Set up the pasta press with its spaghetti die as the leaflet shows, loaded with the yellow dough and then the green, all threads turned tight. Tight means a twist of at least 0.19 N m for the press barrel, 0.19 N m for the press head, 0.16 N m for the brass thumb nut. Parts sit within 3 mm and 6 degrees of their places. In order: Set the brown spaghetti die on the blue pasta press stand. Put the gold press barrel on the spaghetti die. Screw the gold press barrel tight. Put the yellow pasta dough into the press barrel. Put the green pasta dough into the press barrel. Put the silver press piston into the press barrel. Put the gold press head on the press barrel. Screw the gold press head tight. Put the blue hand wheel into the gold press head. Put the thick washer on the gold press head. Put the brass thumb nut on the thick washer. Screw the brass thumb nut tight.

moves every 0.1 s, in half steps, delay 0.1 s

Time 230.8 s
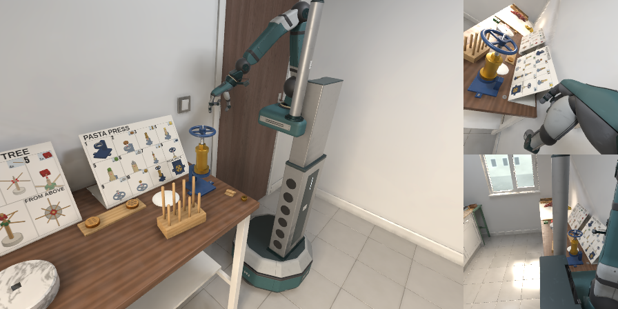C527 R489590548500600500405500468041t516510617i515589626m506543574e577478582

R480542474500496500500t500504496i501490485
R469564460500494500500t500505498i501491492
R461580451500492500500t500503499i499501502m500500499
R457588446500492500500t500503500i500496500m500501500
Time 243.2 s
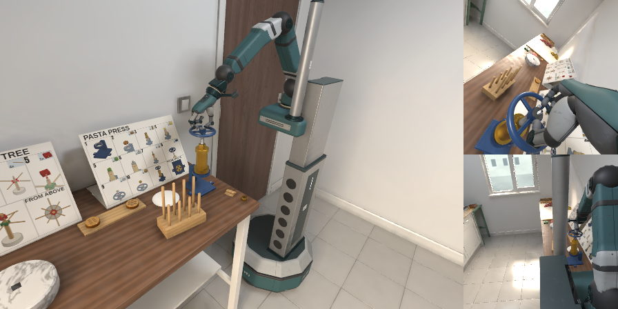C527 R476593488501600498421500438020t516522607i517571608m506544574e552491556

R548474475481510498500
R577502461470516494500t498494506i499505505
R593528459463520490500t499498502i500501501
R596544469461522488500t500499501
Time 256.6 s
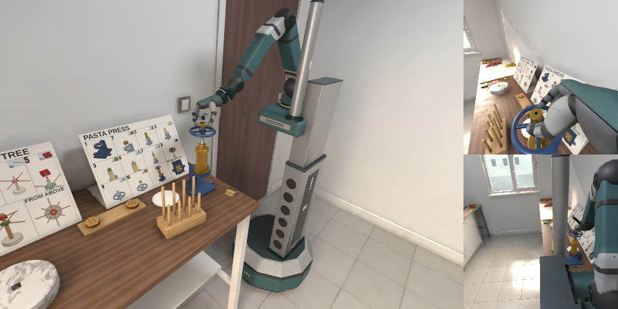C527 R476587488495576436400496503021t516522624i515572625m506544574e556487561

R504490489567440526500t500505499i500496499
R505490487570432528500t500501500i500498500
R505492487567428526500t500504499i501496499
R505494487565426525500t500508499i501492499m500500497
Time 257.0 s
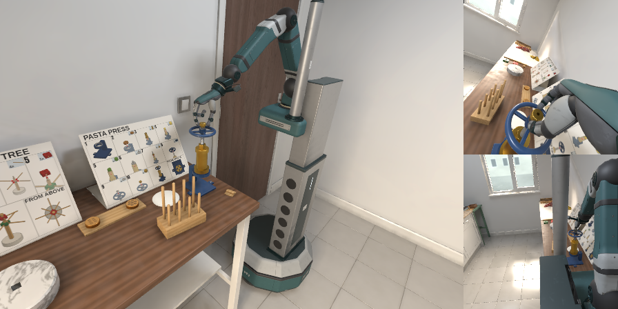C527 R477586487498597477412487455016t516525624i515569625m506544574e557487561

R508496488560424524500t500501500i500499500m501500500
R510498488558422520500t500504499i500496499m500500499
R510500490557420518500t499495501i499504501m500500502
R509500494555418517500t499495501
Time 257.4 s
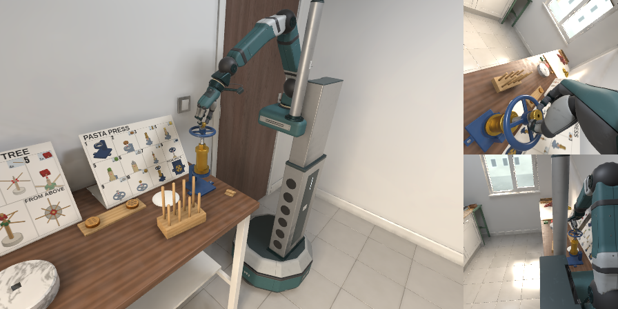C527 R478585487483597516451506413011t516528624i516566624m506543573e555489557

R509502496552414515500t499494501
R509502496548412514500t500498500i500501500
R510504498546412513500t500501500i500499500
R508502500543410509500t500501500i500499500
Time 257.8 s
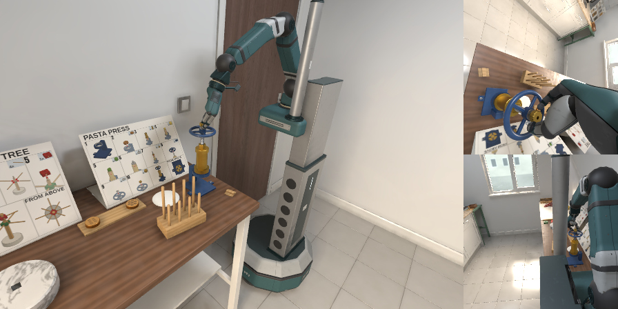C527 R478585486456584531507538408018t515523625i515570625m506543574e553491553

R507502505542410507500
R504502507540408504500
R502502508537406502500
R498502509533406499500
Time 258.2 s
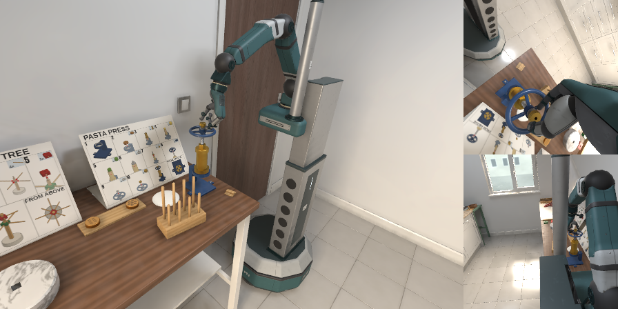C527 R479585487435574518556562445017t515524625i515569625m506543574e552494549

R496502511530406496500
R494500511527406494500
R494500510523412491500
R493500508518428490500
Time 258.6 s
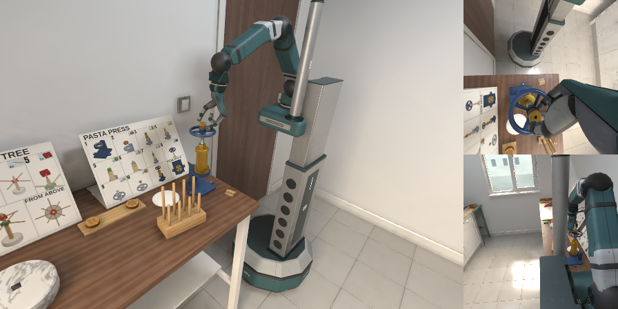C527 R478586487435575487575566506017t515524625i515569625m506543574e550496548

R493500506512446491500
R497500505505470495500
hold
R500498500500500500500
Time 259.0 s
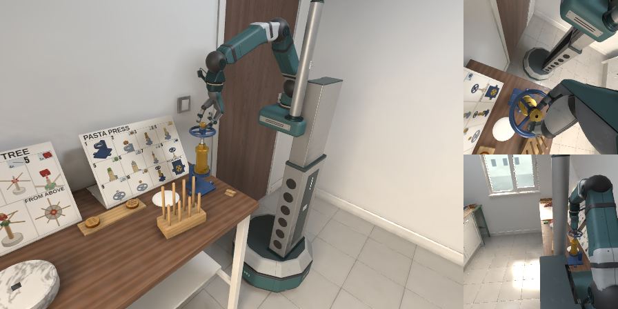C527 R478586488446580473572560535017t515524625i515569625m506543574e547498547

R500500500
Rt500506500i500495500
hold
Rt500506500i500495500
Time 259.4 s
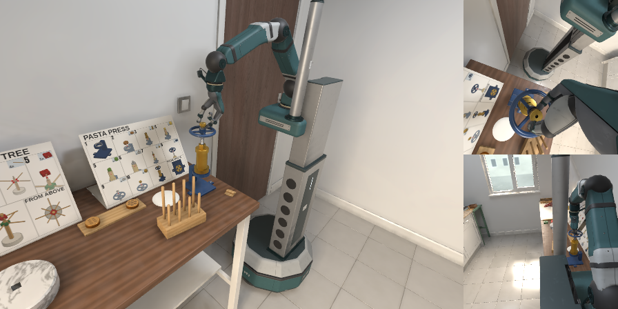C527 R478586488446580474572560535014t515527625i515568626m506543574e547498547

Rt500505500i500500499
Rt500502499i500496499
R500500500500502500500t501506498i501492498m500500498
Rt500505498m500500497
R500498500500502500500t500506498i501491498m500500497
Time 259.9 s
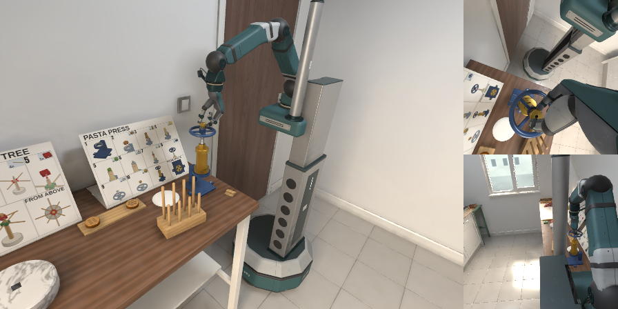C527 R478586488446580474572560534009t515530624i515566625m506544574e547498547

R500498500500504500500t500507498i501491498m500500497
R500498498500512500500t500507498i501490497m500500497
R501500496500526500500t501507498i502488497m500500497
R502500491500558500500t501507498m500500497
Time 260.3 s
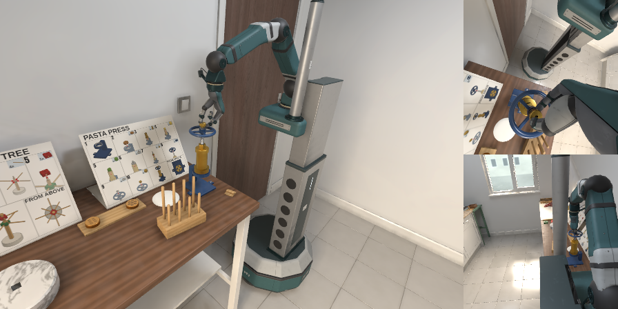C527 R478586488445580476573560531006t515533623i515565625m506544570e547498547

R501500485500588500500m500500497
R499500484500604500500m500500497
R494500483500608500500m500500497
R491500486500608500500
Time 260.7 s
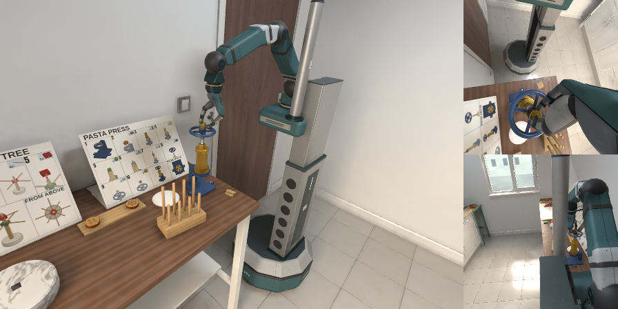C527 R478586487440580509579560488005t515534623i516564626m506544566e545501543

R489500486500610500500t501506499m500501498
R487500488500614500500
R484500491498616500500
R483500496498616502500
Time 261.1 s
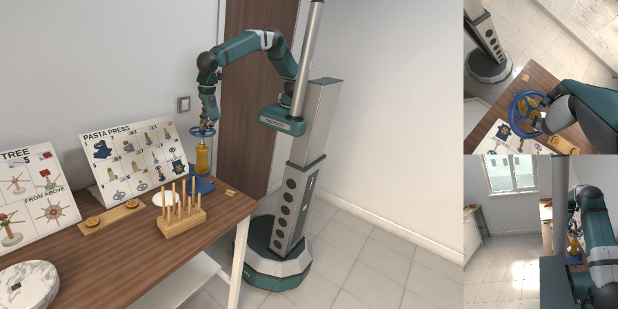C527 R477586486465580549547560435006t516533623i516564626m506545563e540509538

R482500500500616500500t501505499i500491497
R482500502500616500500t501502499i500494498m500500501
R483500506500618500500
R484500512498618502500m500499503
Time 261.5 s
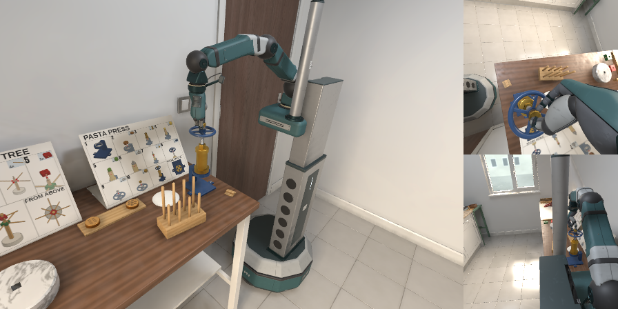C527 R476586485513580559483561422006t516533624i516563625m506545563e535515537

R487502515498618502500
R489500517500618500500m500500503
R494500518500618500500
R498500517500616500500
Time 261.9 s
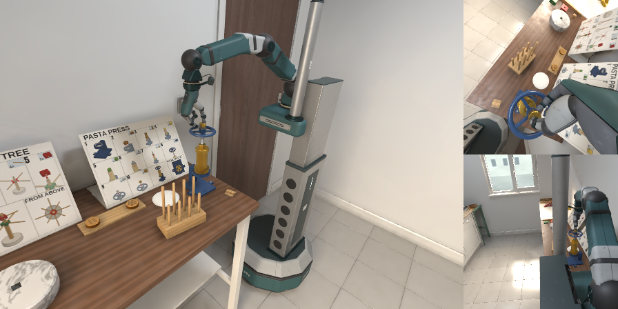C527 R475586486553580529430560461005t516533623i516563625m507544566e533513541

R502500518500614500500
R505500515500612500500
R507500515500610500500
R513500512500608500500
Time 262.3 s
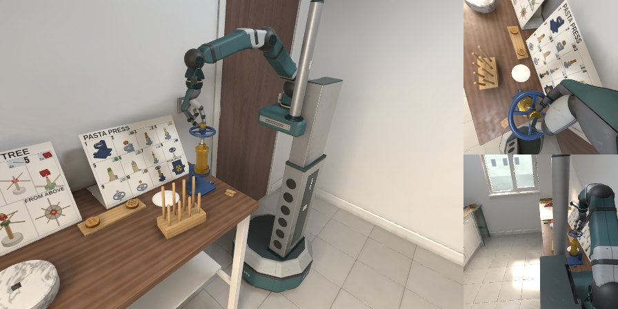C527 R474586487557580480424560526005t515533623i516562625m507544567e536506546

R515500511500608500500t501502500
R516500509500606500500
R517502504500606500500
R518502500500604500500
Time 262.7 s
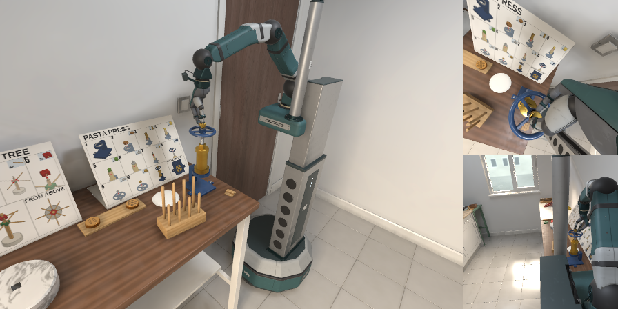C527 R475586489526580446464560571005t515534623i516563625m507544567e542499550

R518502496502602498500
R517502492502602498500
R514502491500594500500t501501500
R510502492500560500500
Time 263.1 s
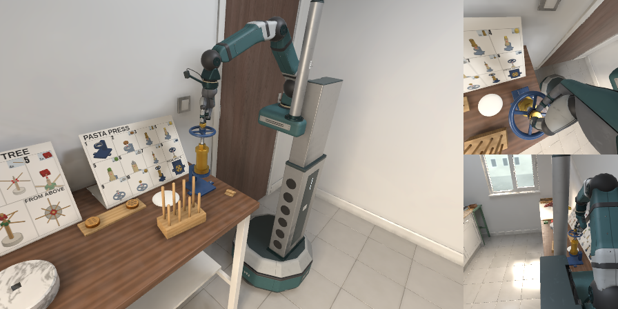C527 R476586489483580442523560576005t516534623i516563625m507544567e546496550

hold
R499502494500504500500
R499502494500500500500
hold
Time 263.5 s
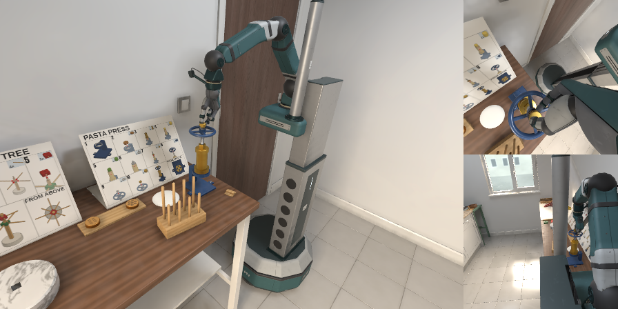C527 R477586489468580449543560567005t516534623i516563625m507544567e547496550

R499502494i500495499
R499502494500496500500t500501500i500498500
R497502497500488500500t500499500i500501500
R493502497500454500500t500496500i500503500
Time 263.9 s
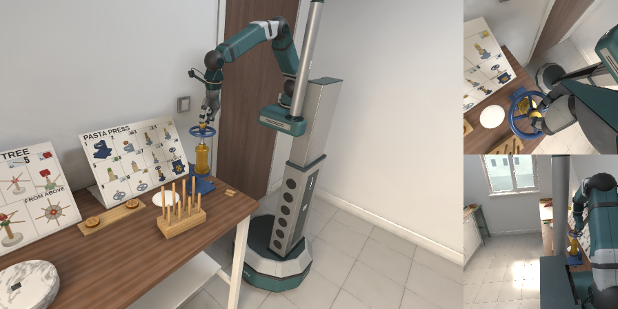C527 R477586489468580449542560568005t516534623i516564625m507544567e547496550

R487502499500418500500t500495500i500504500
R484502500500398500500
R484500500500394500500
R487500499500394500500
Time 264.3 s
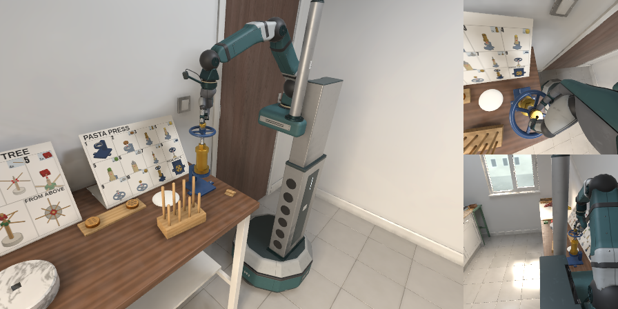C527 R476586489502580440497560580012t516529623i516568625m507544567e545497550

R489500496500394500500t500498500i500499499
R488500492500392500500t500497501i499500500m500499503
R490500490498392500500t499496501m500499505
R491500488498390500500m500500502
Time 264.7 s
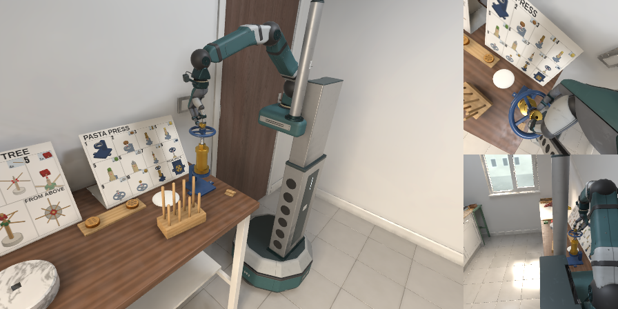C527 R475586488544580459442560555014t516527624i515568625m507544569e540502549

R495500487500388500500i500501500m500500502
R497500484500386500500m500500502
R500500484498384500500
R505500485498384500500m500500502
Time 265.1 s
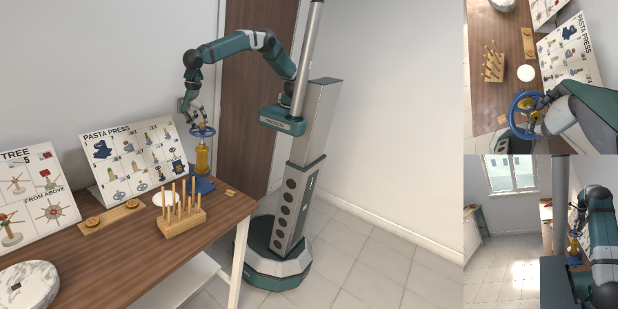C527 R474586487560580504421561495016t516525624i515570625m507543572e535509545

R510500488500384500500m500500502
R512498489500382500500
R512500491500380500500
R515500493500380500500
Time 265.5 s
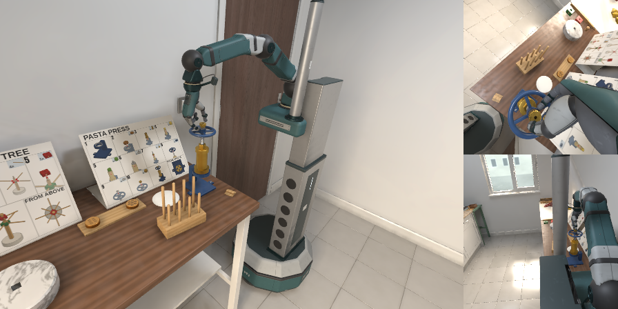C527 R475586486536580548452560436016t515525624i515570625m507543574e534514540

R516500497500382500500
R516498500500382500500
R517498504500384500500
R516498507500384500500
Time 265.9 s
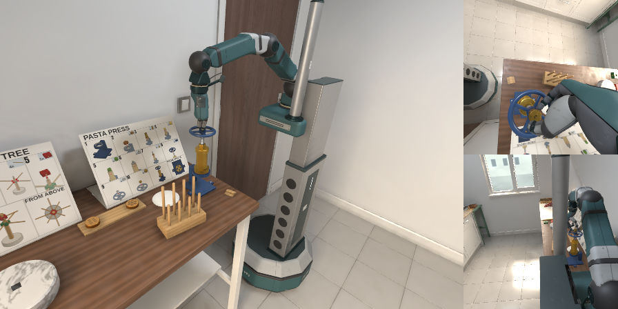C527 R476586486487580559517560422016t515525624i515570625m507543574e537512538

R514500509500384500500
R511500512500386500500
R509500512500388500500
R505498513502390500500
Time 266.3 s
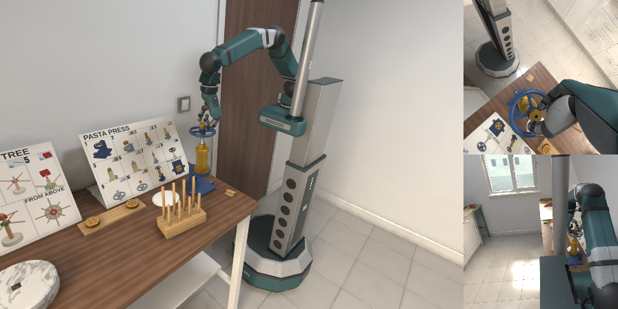C527 R478586486447580530569560460016t515525624i515570625m507543574e543505540

R503498516502392500500
R500500516500392500500
R497500515500400500500
R498500509500436500500
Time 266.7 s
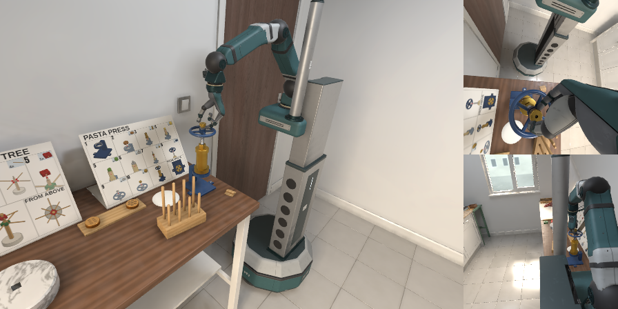C527 R478586488442580484577561521016t515525624i515570625m507543574e547499545

hold
hold
hold
R500498500t500505500i500495500
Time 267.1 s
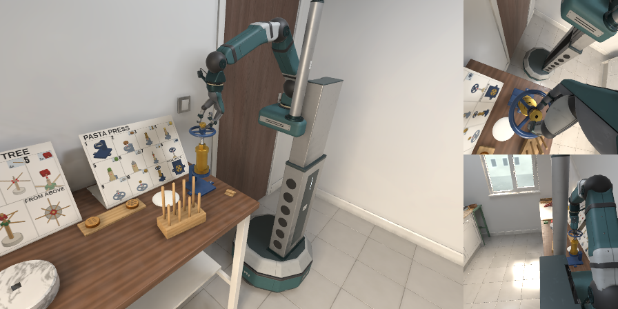C527 R478586488446580473572560535016t515525624i515570625m507543574e547498547

hold
Rt500505500i500495500
Rt499504500i500500499
R500498500500502500500t499504500
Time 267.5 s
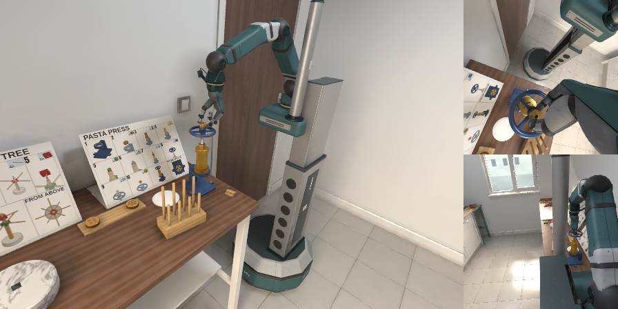C527 R478586488446580474572560535010t516530624i515567626m507543574e547498547

Rt500502499i501495499
R500500500500502500500t501505498i501490498m500500498
R502500500500504500500t501508497i502486497m500500497
R502500498500512500500t501508498m500500497
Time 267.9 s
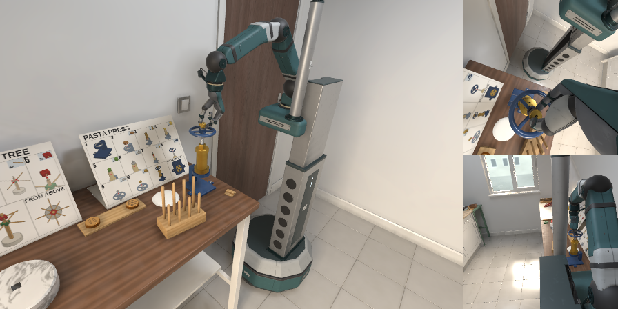C527 R478586488445580474572560534007t515532624i515566625m507543573e547498547

R499498496500526500500m500500497
R498498492500558500500m500500497
R499500488500588500500m500500497
R497500484500602500500t501501499i500492498m500500497
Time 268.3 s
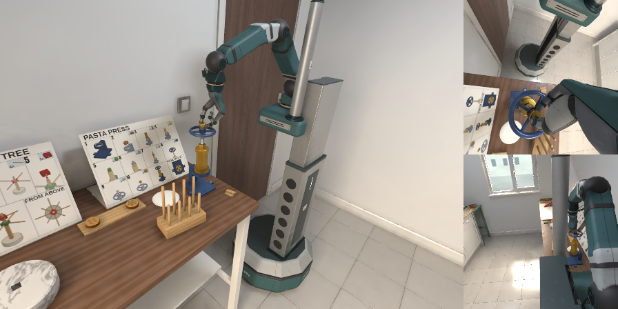C527 R478586488440580492579560511004t515535623i516565625m507543569e547499545

R494500483500608500500t501500500i500493499m500500497
R490500484500610500500m500501498
R489500486500612500500i501493498m500501500
R485502489498614500500
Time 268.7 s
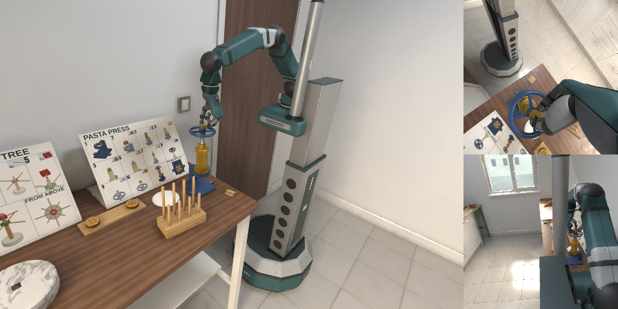C527 R478586486452580536564560453005t516534623i515564626m507544566e543505540

R482502494498616502500
R483500498500616500500
R482500500500616500500i500495499
R480500504500618500500t501502499
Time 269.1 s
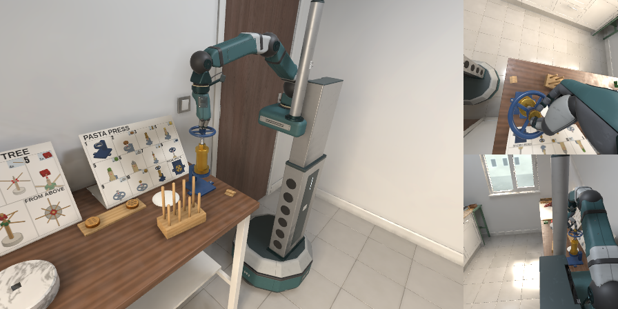C527 R477586485494580560508560421005t515533624i516563625m507544566e538512537

R483500508498618500500m500500501
R484502512498618502500t501503500
R487502513500618500500i501495499
R489500517500618500500t501502500
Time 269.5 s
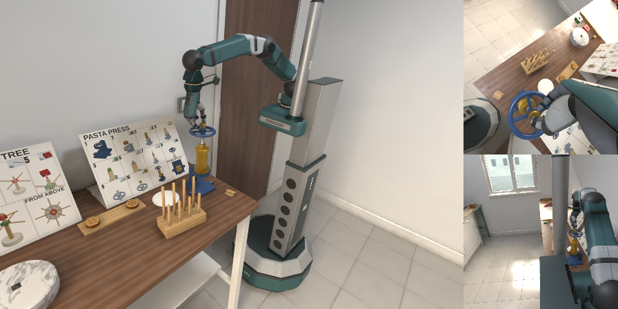C527 R475586486541580544446560441004t516534623i515563625m507544567e534514539

R494500518500618500500t501503499i501494499
R498500519500616500500
R502502518500614500500
R506502517500612500500
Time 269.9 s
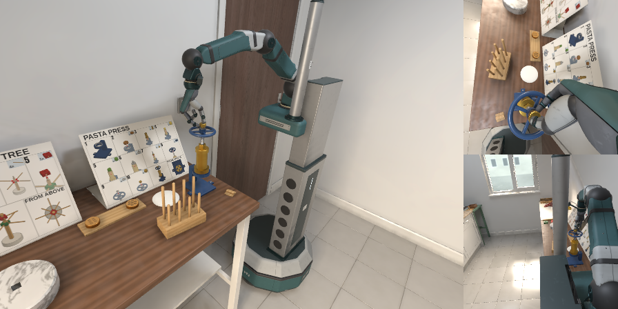C527 R474586487560580499420560501003t516535623i516562625m507544567e534510544

R509502514500612500500
R513502512500610500500
R514502509500610500500
R518502506500608500500
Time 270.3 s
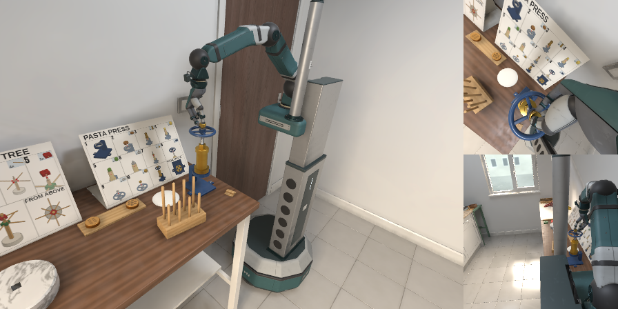C527 R474586488541580456445560558003t515535623i516562625m507544567e539502549

R519502504502606498500
R520502500502604498500t502502500
R520502496500604500500
R519502494500604500500
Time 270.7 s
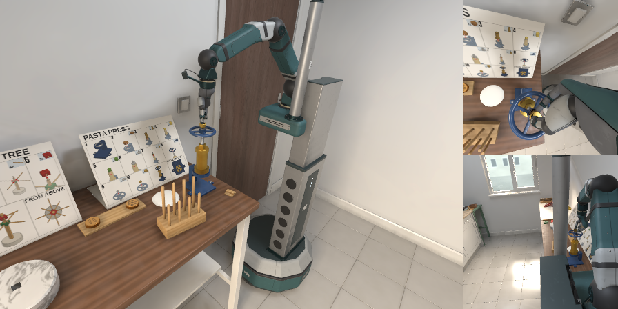C527 R476586489499580440501560580003t516536623i516563625m507544567e544498551

R516502490500596500500t501501500
R508502490502560500500i500493498
R502502491502524500500
R499502494
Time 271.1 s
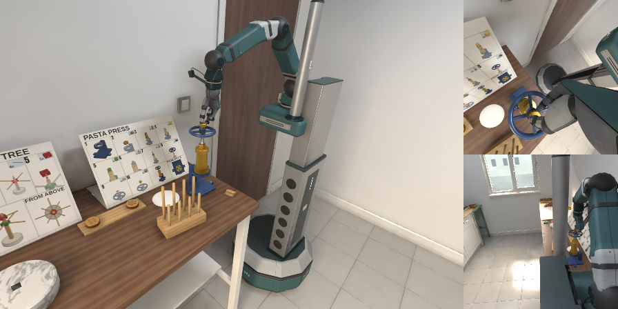C527 R477586489468580449542560568003t517536623i515563625m507544567e547496550

R497502495500500500500
Ri501495499
R497502495500496500500t500501500i500498500
R497502495500488500500t500499500i500501500
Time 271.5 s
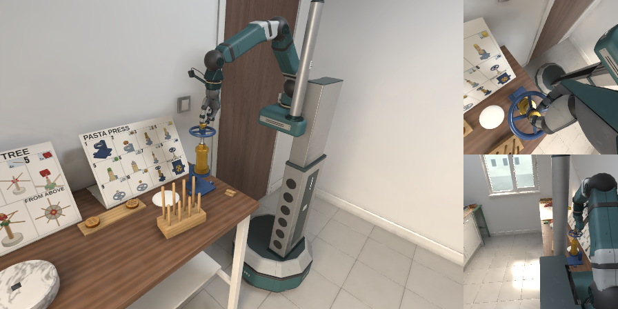C527 R477586489468580449543560568003t517536623i515563625m507544567e547496550

R493502497498454500500t500496500i500503500
R487504499498418500500t500494500i500504499
R484504500500400500500t499490501i500505500m500500502
R484502500500396500500t498491501i500504500
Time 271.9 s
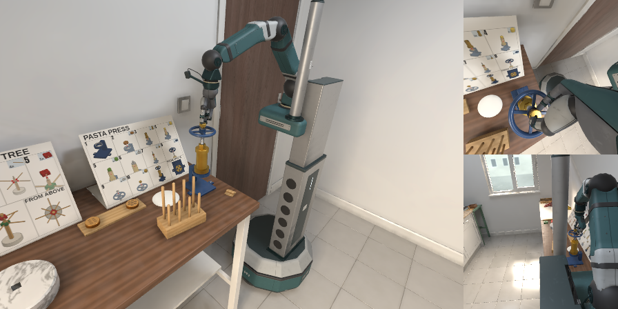C527 R477586489491580441512560579009t517532623i515568625m507544567e546497550

R485500499500396500500t499495501i500502500m499500502
R487498497500394500500t499498500i500499500m499499505
R488500492498392500500i500499500m500500502
R490500490498392500500m500500502
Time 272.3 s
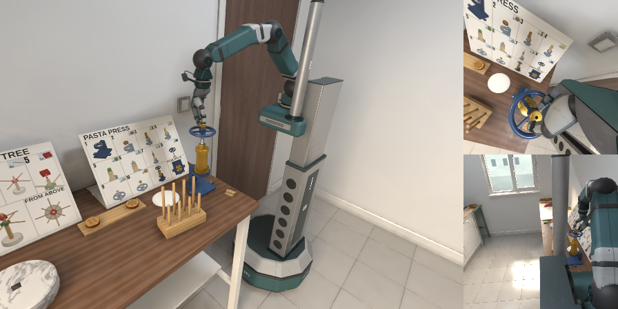C527 R475586488535580451454560565017t516525624i515570625m506543572e541500549

R493500487498390500500m500500502
R495500487500388500500
R499500486500386500500
R501500485498386500500
